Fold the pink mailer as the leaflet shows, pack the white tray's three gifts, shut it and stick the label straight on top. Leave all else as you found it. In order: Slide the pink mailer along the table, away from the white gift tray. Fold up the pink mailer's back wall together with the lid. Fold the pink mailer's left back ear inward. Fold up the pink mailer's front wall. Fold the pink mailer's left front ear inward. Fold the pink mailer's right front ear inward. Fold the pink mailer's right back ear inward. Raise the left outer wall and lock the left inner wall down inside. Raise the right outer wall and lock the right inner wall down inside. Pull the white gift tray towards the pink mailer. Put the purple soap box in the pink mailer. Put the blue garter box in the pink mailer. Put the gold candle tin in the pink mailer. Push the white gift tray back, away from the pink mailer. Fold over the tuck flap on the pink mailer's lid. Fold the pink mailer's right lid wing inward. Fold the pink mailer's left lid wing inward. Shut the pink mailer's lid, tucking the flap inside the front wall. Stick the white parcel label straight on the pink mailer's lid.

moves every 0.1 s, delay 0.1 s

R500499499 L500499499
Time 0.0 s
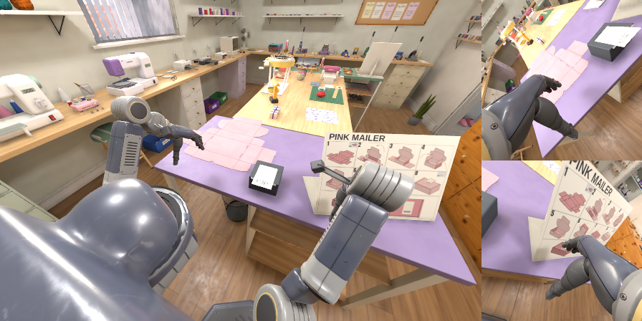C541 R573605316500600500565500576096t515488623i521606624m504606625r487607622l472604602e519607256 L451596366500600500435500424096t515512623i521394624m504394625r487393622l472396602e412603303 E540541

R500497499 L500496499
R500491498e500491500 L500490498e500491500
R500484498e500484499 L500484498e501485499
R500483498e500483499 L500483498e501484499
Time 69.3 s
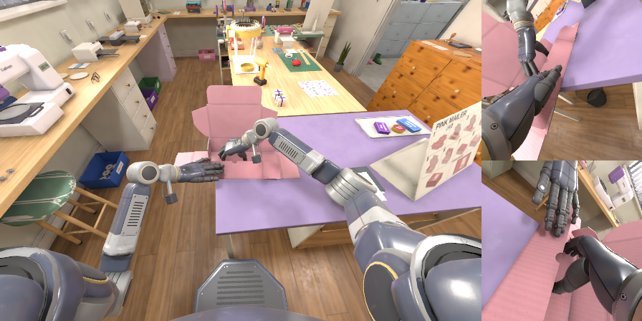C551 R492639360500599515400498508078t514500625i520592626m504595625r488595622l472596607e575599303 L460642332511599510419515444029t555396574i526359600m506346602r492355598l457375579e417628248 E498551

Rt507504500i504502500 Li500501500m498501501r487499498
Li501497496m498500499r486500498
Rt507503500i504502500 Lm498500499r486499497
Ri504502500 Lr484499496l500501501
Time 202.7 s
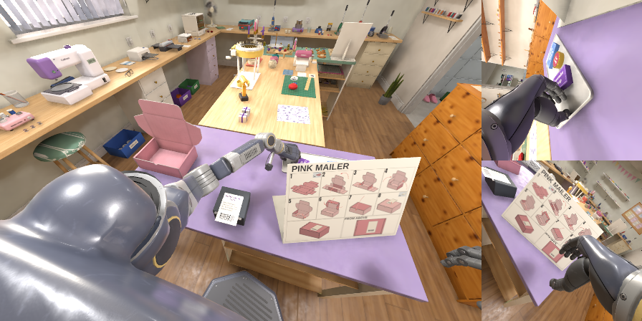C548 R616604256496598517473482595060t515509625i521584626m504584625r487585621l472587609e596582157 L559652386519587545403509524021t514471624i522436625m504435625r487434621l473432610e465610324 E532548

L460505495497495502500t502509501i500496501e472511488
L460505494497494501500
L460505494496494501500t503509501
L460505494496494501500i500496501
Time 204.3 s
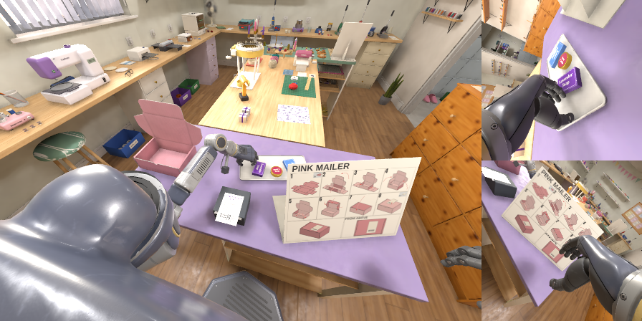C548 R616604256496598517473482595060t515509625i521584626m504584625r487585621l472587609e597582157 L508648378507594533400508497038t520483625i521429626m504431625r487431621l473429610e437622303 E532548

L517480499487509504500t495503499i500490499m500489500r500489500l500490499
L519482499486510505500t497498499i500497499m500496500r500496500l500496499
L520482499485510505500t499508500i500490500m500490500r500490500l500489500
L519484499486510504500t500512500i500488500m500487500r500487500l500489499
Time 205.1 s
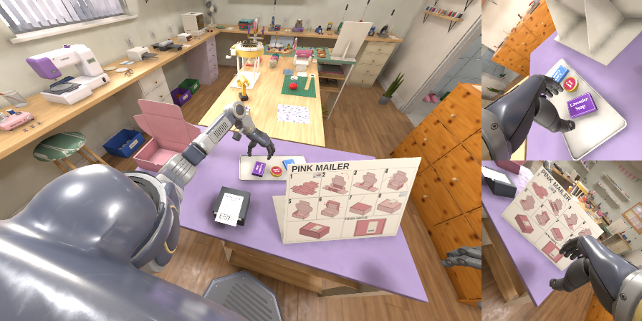C548 R616604255496598517473482595060t515509625i521584626m504584625r487585621l472587609e596582157 L521634377500600500402500518073t515497625i521410625m504409626r487408622l473411609e448602328 E532548

L499502499500501500500i500499500
L500511496500504500500
L501520492500507500500
L502524490500509500500
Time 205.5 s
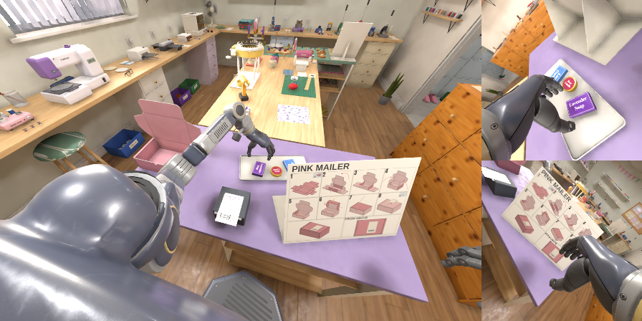C548 R616604256496598517473482595060t515509625i521584626m504584625r487585621l472587609e596582157 L521636376500600500402500521075t515498625i521409625m504408626r487408622l473410609e448603328 E532548

L501524491500508500500i500501500
L500521495500505500500e501503498
L499517498t500501500r500501500l499497499
L499515500t500496500i500502500m500501499
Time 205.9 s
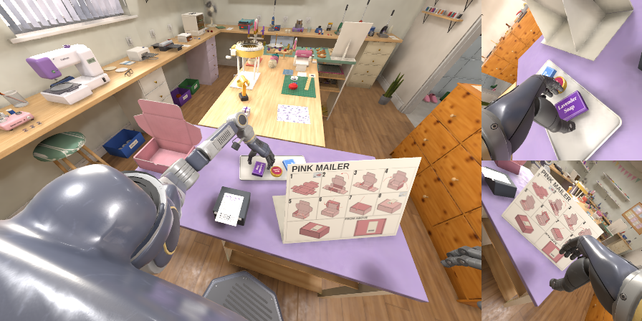C548 R616604256496598517473482595060t515509625i521584626m504584625r487585621l472587609e596582157 L521646373500600499405500531075t515498625i521409625m504408626r487408622l473410609e450605326 E532548

L499514499t500498500i500501500m500501500
L499508499t500496500i500502500m500501500
Lt500501500i500499500
Li500499500
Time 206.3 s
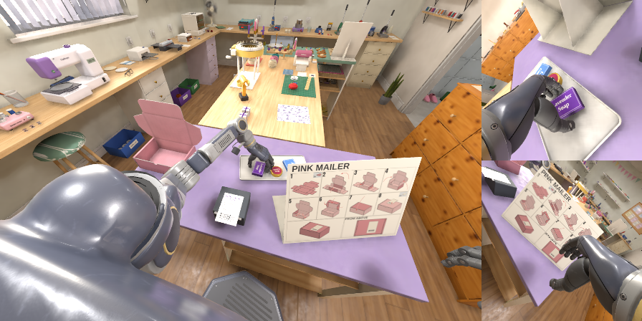C548 R616604256496598517473482595060t515509625i521584626m504584625r487585621l472587609e596582157 L521652373500600500405500532071t515496625i521411625m504409625r487409622l473409609e450607325 E532548

Lt500497500i500505500m500504500r500504500l500504501
L500500500i500505500m500505500r500505500l500505501
Li500505500m500505500r500505500l500504500
Lt499496500i500505500m500505500r500505500l499499499
L499499499i500505500m500505500r500505500l499497498
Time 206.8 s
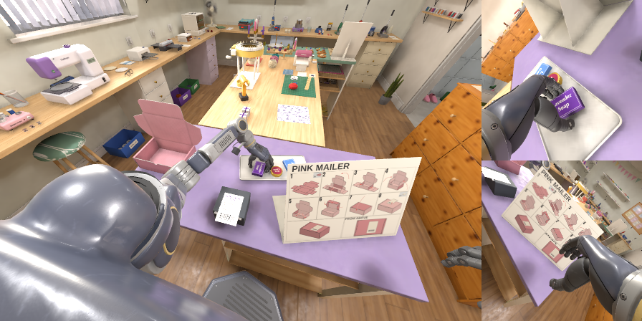C548 R616604256496598517473482595060t515509625i521584626m504584625r487585621l472587609e596582157 L522652373500600500405500531063t516493625i521415625m504415625r487414622l474417611e450607325 E532548

Lt500496500i500505500m500505500r500505500
Lt500496500i500505500m500505500r500505500l499492498
Lt500496500i500505500m500505500r500505500
Lt500496500i500505500m500505500r500505500
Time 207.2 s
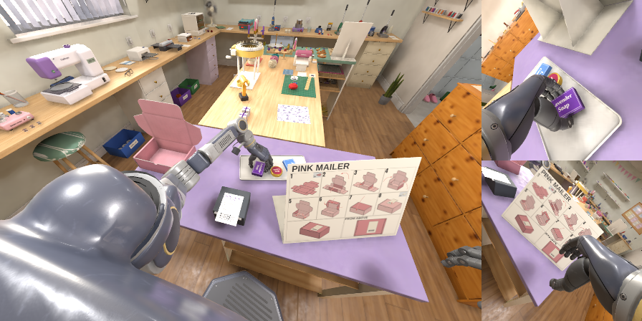C548 R616604256496598517473482595060t515509625i521584626m504584625r487585621l472587609e596582157 L521652373500600500405500531053t515489625i521421625m504420625r487419622l474416611e450607325 E532548

Lt500501500i499500500m500505500r500505500
Lt500498500i500501500m500500499r500506500
Lt500492499i500503499m500500499r500501500
Lt500487498i500505499m500501499r500501500
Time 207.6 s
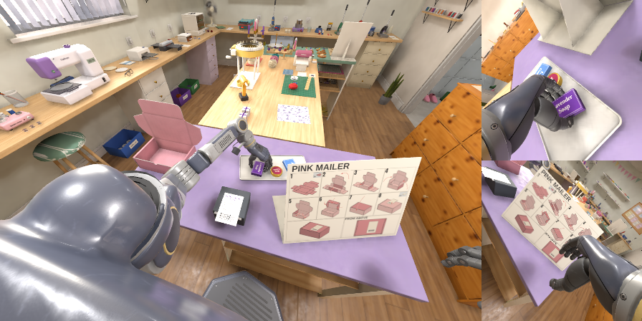C548 R616604256496598517473482595060t515509625i521584626m504584625r487585621l472587609e596582157 L521652373500600500405500531051t515489625i521423625m504424625r487425622l473410609e450607325 E532548

Li500505500m500502500r501502499
Lt500489499i500507500m500504500
hold
Li500507499
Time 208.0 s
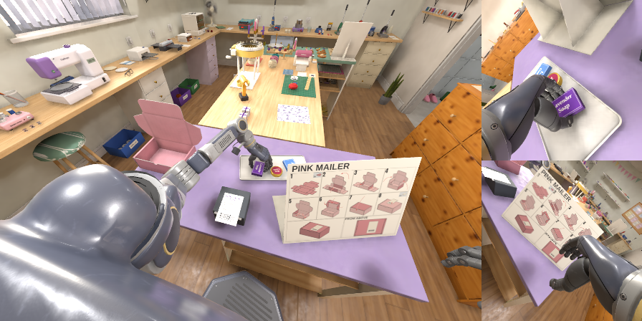C548 R616604256496598517473482595060t515509625i521584626m504584625r487585621l472587609e596582157 L522652373500600500405500531048t516487624i521424626m504424625r488424621l473410609e450607325 E532548

Lt500488499r500502500
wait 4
L499498499
L499490499
L499480500
L499475500
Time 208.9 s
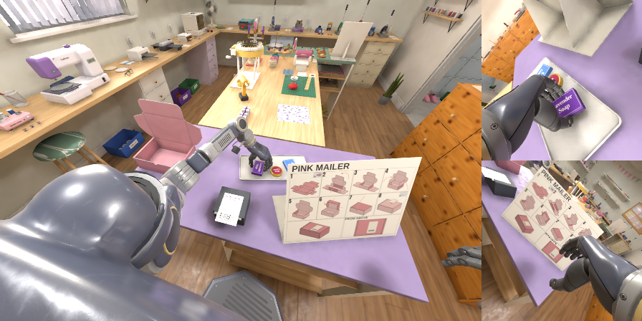C548 R616604256496598517473482595060t515509625i521584626m504584625r487585621l472587609e596582157 L521649373500600500405500532048t516487624i521424626m504424625r488424622l473410609e450606325 E532548

L499476499
L499485499
L499495499
hold
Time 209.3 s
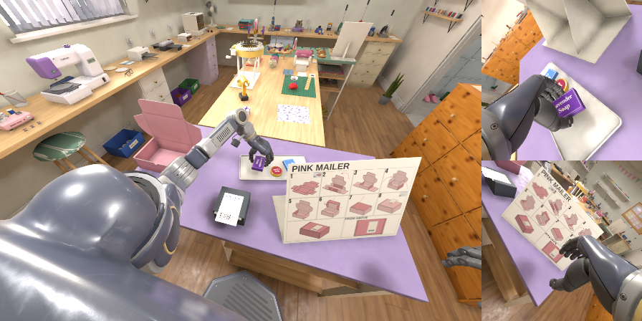C548 R616604256496598517473482595060t515509625i521584626m504584625r487585621l472587609e596582157 L521641373500600500405500531048t516487624i521424626m504424625r488424622l473410609e449604327 E532548

hold
L486485499500493500500
L472471498500485500500
L465469497500482499500e470504487
L463475497500482500500
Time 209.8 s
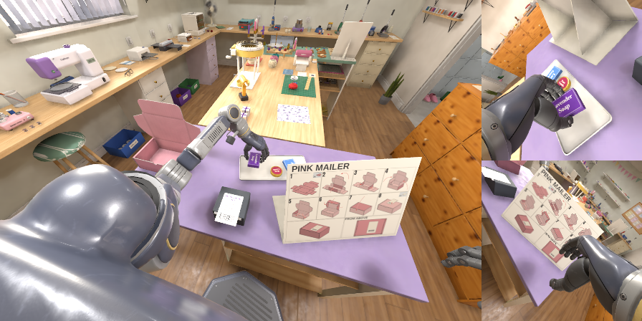C548 R616604255496598517473482595060t515509625i521584626m504584625r487585621l472587609e596582157 L514634372500600500402500517048t516487624i521424626m504424625r488424622l473410609e444605325 E532548

L463484498500483500500
L463491498500483500500
L462495498500483500500
L461498497500483500500
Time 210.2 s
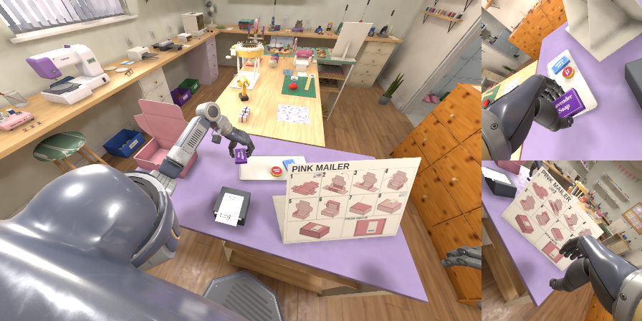C548 R616604256496598517473482595060t515509625i521584626m504584625r487585621l472587609e596582157 L497628372501600500400501490048t516487624i521424626m504424625r488424622l473410609e433609317 E532548

L460499497500483500500
L459498497499483500500
L460498498499483501500e487506480
L461499500500483501500e488505481
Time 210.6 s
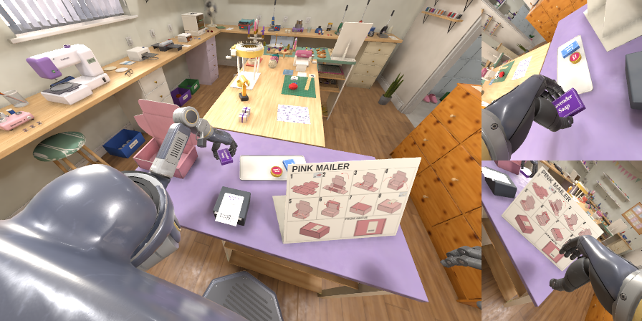C548 R616604256496598517473482595060t515509625i521584626m504584625r487585621l472587609e597582157 L480627371501600500406501465048t516487624i521424626m504424625r488424622l473410609e427614306 E532548

L461499502500483500500e491505482
L460499503500483500500e493504484
L460500505500483501500e494503487
L460500507500483500500e494502489
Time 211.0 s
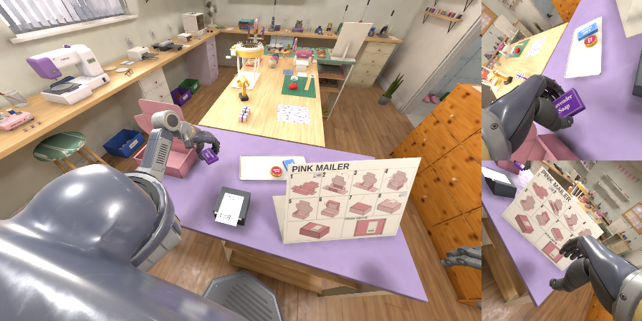C548 R616604256496598517473482595060t515509625i521584626m504584625r487585621l472587609e597582157 L463627372500600500419500441048t516487624i521424626m504424625r488424622l473410609e422617298 E532548

L459500509500483500500
L459500511500482501500
L460500513500482501500
L460501514500483500500
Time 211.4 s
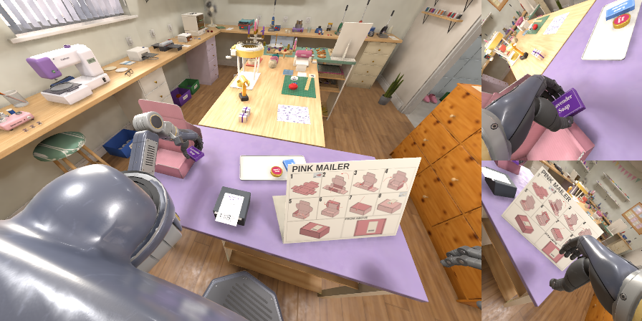C548 R616604256496598517473482595060t515509625i521584626m504584625r487585621l472587609e597582157 L445627377500600500438500422048t516487624i521424626m504424625r488424622l473410609e420617294 E532548

L460501514500483500500
L460501514501483500500e492494500
L460500514501483500500
L463500513500484501500
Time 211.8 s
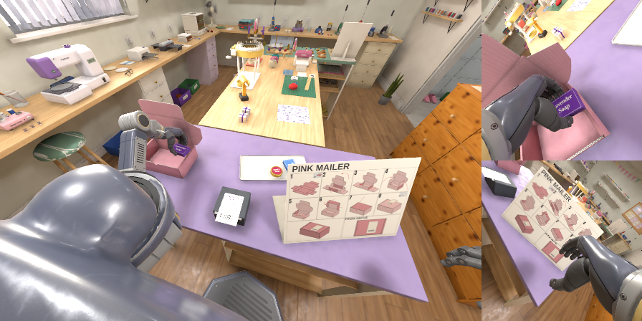C548 R616604256496598517473482595060t515509625i521584626m504584625r487585621l472587609e597582157 L427628384501600500460500408048t516487624i521424626m504424625r488424622l473410609e417615294 E532548

L477500508500490501500
Lt499488499m501504499
hold
hold
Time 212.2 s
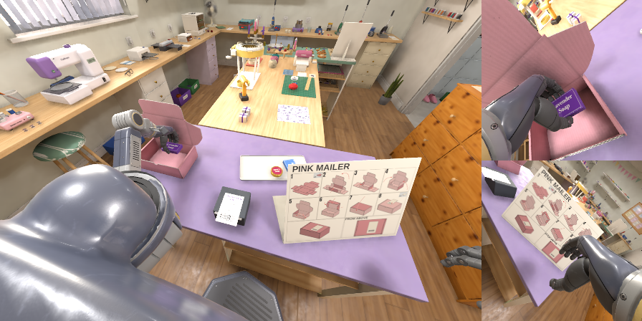C548 R616604256496598517473482595060t515509625i521584626m504584625r487585621l472587609e597582157 L419628387500600500472500404048t515487624i521424626m505424625r488424622l473410609e416613295 E532548

L500499499
hold
L501507500
L505520503
L506530504500501500500
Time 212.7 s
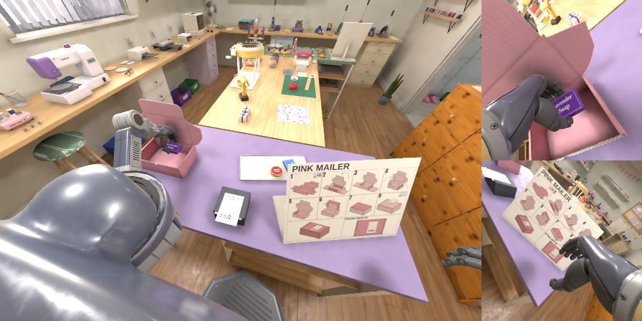C548 R616604256496598517473482595060t515509625i521584626m504584625r487585621l472587609e597582157 L419630387500600500472500404048t515487624i521425626m505424625r488424622l473410609e416614295 E532548

L505534503
L503532501
L501527500
L499521499e503504494
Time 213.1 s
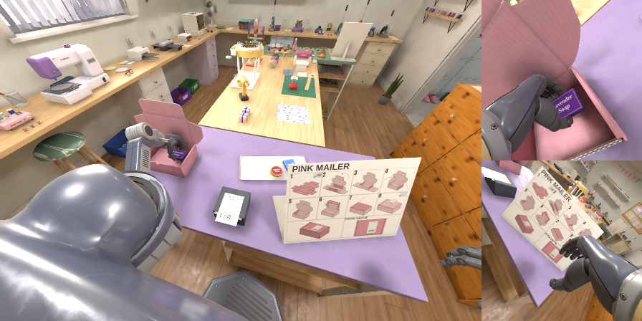C548 R616604256496598517473482595060t515509625i521584626m504584625r487585621l472587609e597582157 L422644389500600500471500404048t515487624i521425626m505424625r488424622l473410609e421618293 E532548

L499517499
L499511499t501488499r499502500
hold
L500500499
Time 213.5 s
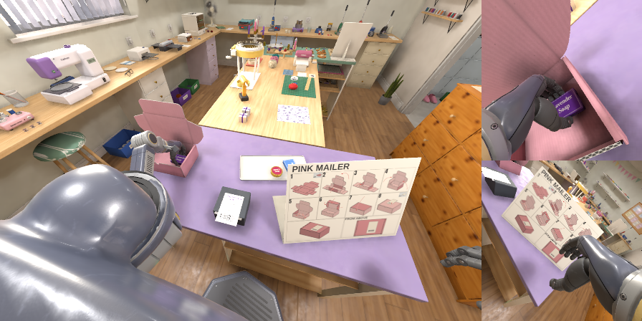C548 R616604256496598517473482595060t515509625i521584626m504584625r487585621l472587609e597582157 L421652389500600500471500404048t515487624i521425626m505424625r487424622l473410609e422620291 E532548

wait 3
L500499499
hold
hold
L500499499t500494499i500503499m500502499r500501500
Lt499500500i500501500m500501500r500501500
L500499499t500501500i500498500m500498500r500498500l500499499
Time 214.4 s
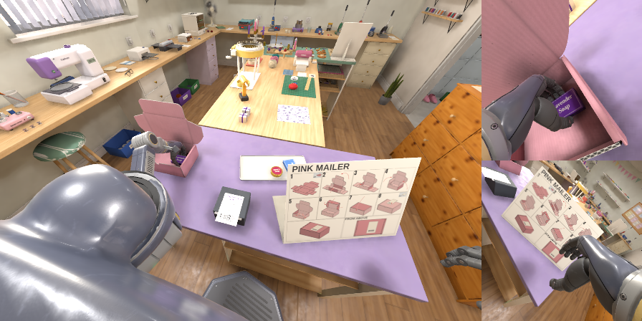C548 R616604256496598517473482595060t515509625i521584626m504584625r487585621l472587609e597582157 L422652389500600500471500404048t516487624i521424625m505424625r487425622l473410609e423620291 E532548

Lt500502500i500497500m500497500r500497500l500497499
Lt500503500i500496500m500495500r500495500
Lt500504500i500496500r500496500
Lt500501500m500496500r500497500l500499500
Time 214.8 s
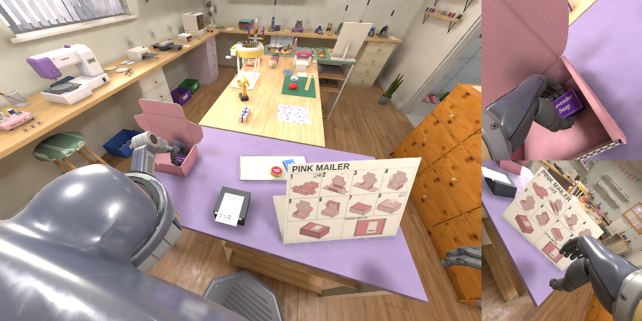C548 R616604256496598517473482595060t515509625i521584626m504584625r487585621l472587609e597582157 L422652389500600500471500404054t516490624i521421625m505422625r487422622l472408608e423620291 E532548

Lm500497500l500502501
Ll500504501
Ll500503501
Ll500503500
Ll500502500
Ll500503500
hold
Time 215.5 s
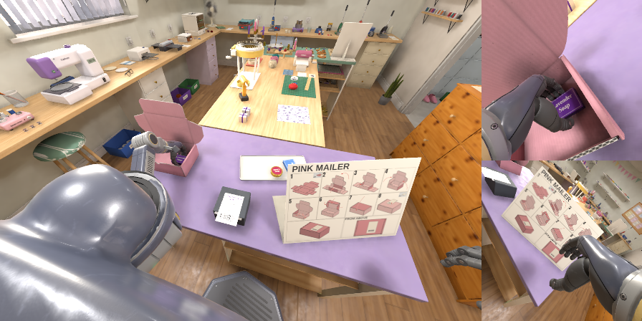C548 R616604256496598517473482595060t515509625i521584626m504584625r487585621l472587609e597582157 L422652389500600500471500404058t516491624i521419625m505418625r487419622l472413609e423620291 E532548

L500490499
L500472499m501500500
L500459498i500498500m500499500r500498500
L501456495r500497500
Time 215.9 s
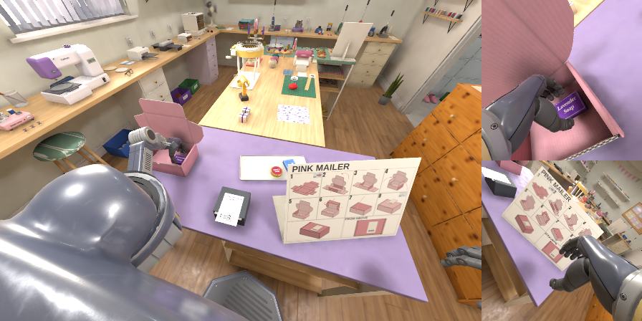C548 R616604256496598517473482595060t515509625i521584626m504584625r487585621l472587609e597582157 L422644389500600500471500404058t516491624i521419625m505418625r487419622l472414609e421619292 E532548

L507460489500501499500t500499500
L515467483500502499500e493496499
L522477482500503500500t499499500
L525490485500504500500r501500500
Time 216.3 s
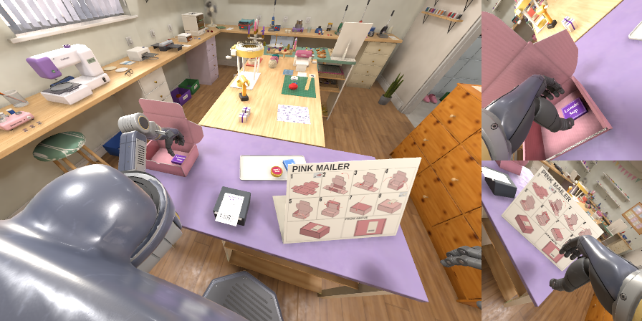C548 R616604256496598517473482595060t515509625i521584626m504584625r487585621l472587609e597582157 L426628384500600501469501405059t516491624i521417625m505417625r487416622l472414609e418616293 E532548

L527498488499505500500m499500500
L527500489499505500500
L526499489500505500500
L526499489500505499500
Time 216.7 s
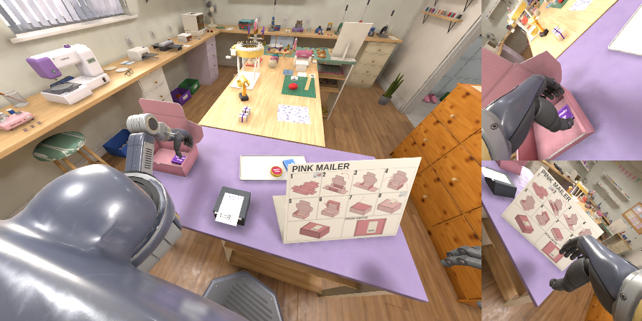C548 R616604256496598517473482595060t515509625i521584626m504584625r487585621l472587609e597582157 L440627378500600500461500408059t515490624i521417625m504417625r488416622l472414609e421619292 E532548

L527499489500504499500
L527500489500504500500
L526500490500504500500i500499500m500499500r500499500l500499500e504503499
L527500491500505500500
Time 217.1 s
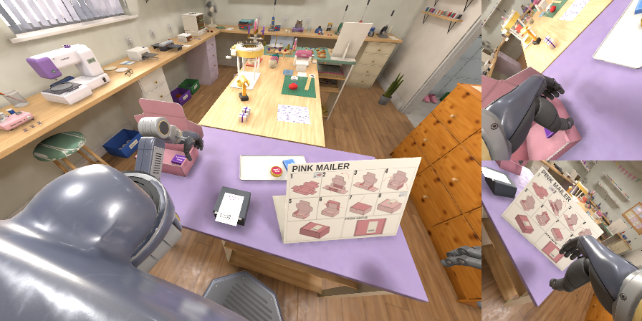C548 R616604256496598517473482595060t515509625i521584626m504584625r487585621l472587609e597582157 L450627374500600500456500410059t515490624i521417625m504417625r488416622l472414609e424621291 E532548

L527499492500505500500
L527499492500504500500
L527499493500504499500t500502500i500499500m500499500r500499500l500499500
L527499495500504499500
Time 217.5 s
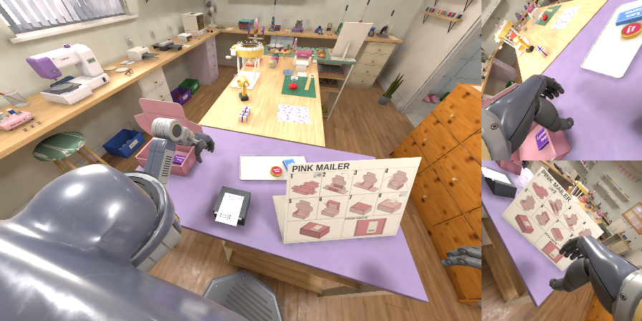C548 R616604256496598517473482595060t515509625i521584626m504584625r487585621l472587609e597582157 L462626370500600501450500413059t515490624i521416625m504416625r488415622l472413609e426622292 E532548

L528500496500504500500t500501500
L529500496500505500500
L529499496500504500500t500502500i500498500m500498500r500498500l501500500
L528499498500504500500e503496510
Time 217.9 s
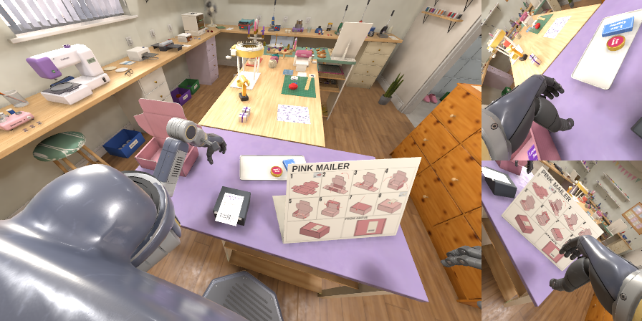C548 R616604256496598517473482595060t515509625i521584626m504584625r487585621l472587609e597582157 L475626369500600500445500417062t515492624i521415625m504415625r488414622l472412609e429623295 E532548

L528500499500504500500l501499500e503495512
L529500499500504499500l500499500e505496513
L529499499500504499500t500502500i500498500m500498500r500498500l500498500
L529499499500504500500l500498500
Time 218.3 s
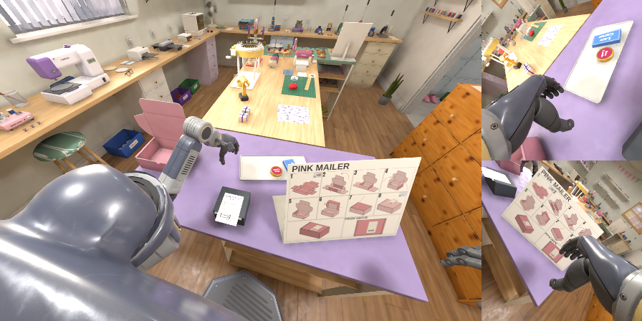C548 R616604256496598517473482595060t515509625i521584626m504584625r487585621l472587609e597582157 L488626368500600500440500420065t515493624i521414625m504413625r488413622l473411609e431621300 E532548

L529500500500504500500
L529500500500504500500l500499500
L529499499501505499500t500502500i500497500m500497500r500498500l500497499
L529499500501505499500
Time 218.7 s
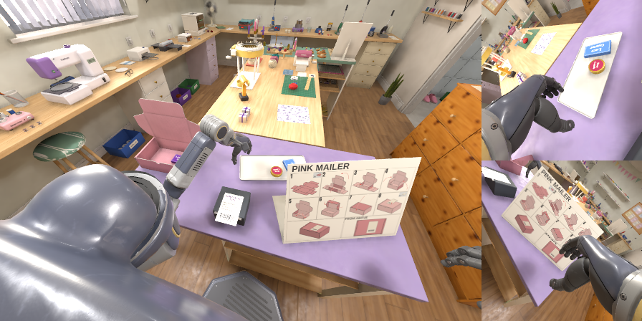C548 R616604256496598517473482595060t515509625i521584626m504584625r487585621l472587609e596582157 L502626368500600500435500424068t515495624i521412625m504412625r488411622l473410609e435619306 E532548

L529500500500504500500t500502500
L529500500500504500500
L529499500500504499500t500503500i500498500m500498500r500498500l500498499
L528499499500504499500e511491514
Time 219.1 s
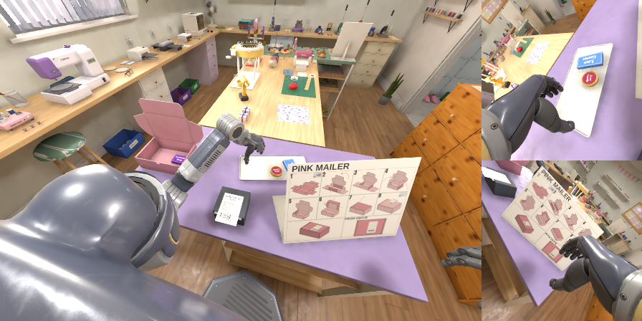C548 R616604256496598517473482595060t515509625i521584626m504584625r487585621l472587609e596582157 L515626368500600500430500429073t515497624i521409625m504409625r488409622l473407608e440616313 E532548

L528499499501504500500r500498500
L529499500501504500500
L533501500500505500500t500502500i500499500m501498500r500498500l499496499
L541503500500506499500
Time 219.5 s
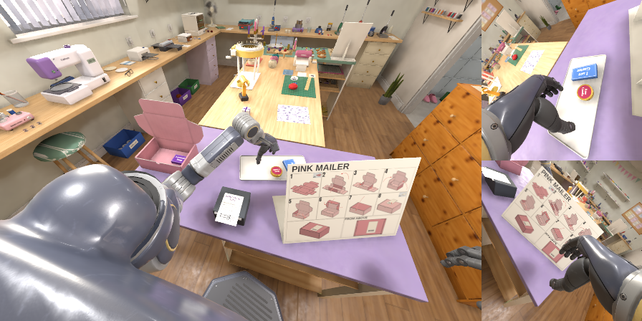C548 R616605256496598517473482595060t515509625i521584626m504584625r487585621l472587609e596582157 L528627368500600500425500434077t515499624i521407626m504407625r487407622l473408608e447613319 E532548

L537511500500505499500i500498500
L523523500
L509524499
L501512499501501499500
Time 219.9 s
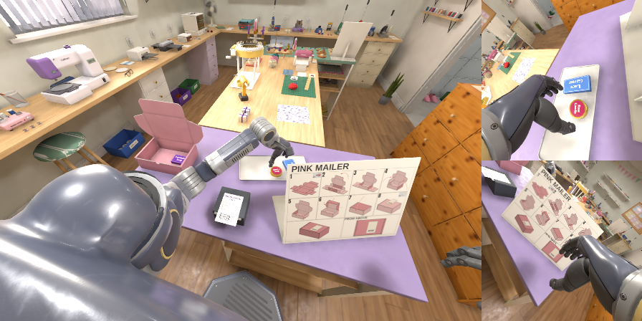C548 R616605256496598517473482595060t515509625i521584626m504584625r487585621l472587609e596582157 L542634368500600500421499438080t515501624i522406626m504406625r487406622l472404607e455611322 E532548

hold
L498499500500500500500
hold
hold
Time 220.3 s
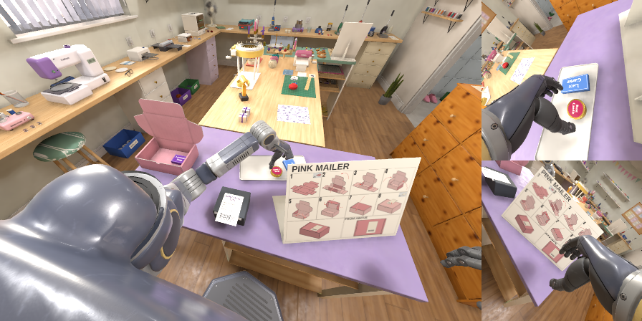C548 R616604256496598517473482595060t515509625i521584626m504584625r487585621l472587609e596582157 L542635368500600500421500439081t515501624i522405626m504406625r487406622l472404607e455612321 E532548

hold
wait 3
L510502503500508500500t500497500i499501500m500501500l500501500
L521504507500515500500t501492500i499503500m500502500r500501500l500501501
L526504508500517500500t500499500i500501500m500501500
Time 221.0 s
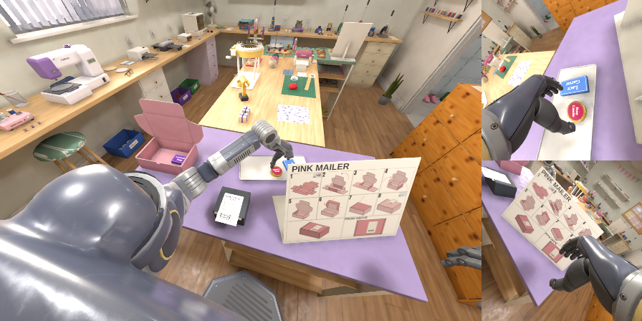C548 R616604256496598517473482595060t515509625i521584626m504584625r487585621l472587609e596582157 L545636369500600500416500445078t515499624i521406626m504406625r487406622l472405607e457611322 E532548

L526504508500517500500t500495500i500503500m500503500r500502500l500501501e518483514
L525504507500517499500t500502500i500501500m500502500e520482513
L523505507500516499500t500500499i500502500m500502500r500502500l500502501
L519510505501513499500t500501500r500502500
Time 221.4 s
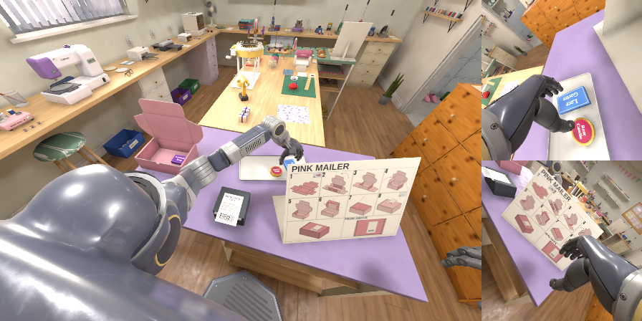C548 R616605256496598517473482595060t515509625i521584626m504584625r487585621l472587609e596582157 L557638373500600499405499469073t515496625i521409626m504409625r487408622l472407608e465604328 E532548

L513516503501509499500i500499500
L506520502i500501500m500501500
L501521501500501500500
L499521499
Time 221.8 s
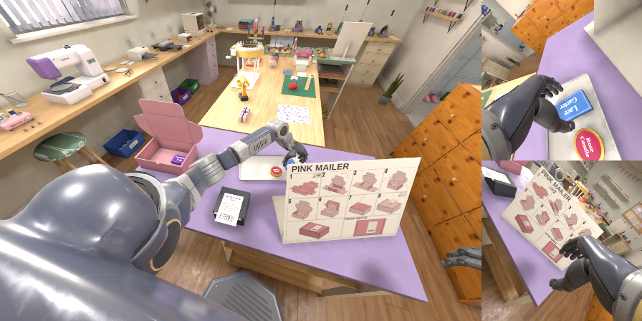C548 R616605255496598517473482595060t515509625i521584626m504584625r487585621l472587609e596582157 L562646374500600500402500479072t515497624i521409626m504410625r488409622l472407608e472601329 E532548

L498518499
L498510500
L499502500
hold
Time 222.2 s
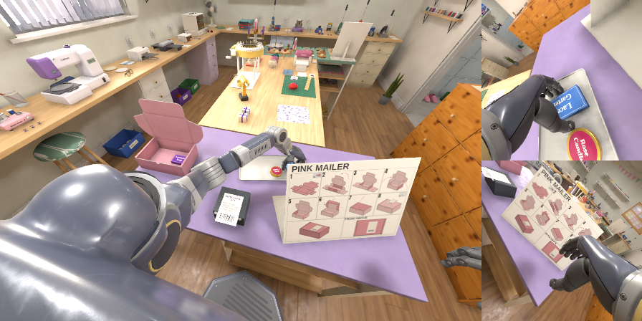C548 R616605255496598517473482595060t515509625i521584626m504584625r487585621l472587609e596582157 L562652374500600500402500480072t515497624i521410626m504410625r488409622l472407608e473604327 E532548

Lt500496500i500504500m500504500r500504500l500504501
Lm500505500l500505501
Lt500496500i500504500m500505500r500504500l500506501
Lt500496500i500505500m500505500r500505500l500506500
Lt500496500m499505500l500505500
